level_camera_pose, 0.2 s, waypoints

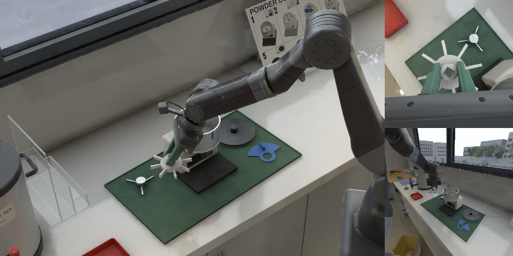R -106 1186 1286, -48 88 -5, -10 0 99, 26. Camera 1367, -2 64 76, 100 4 0
R474797572452588495490500599026

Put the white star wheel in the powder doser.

R476787576452588498496500600000
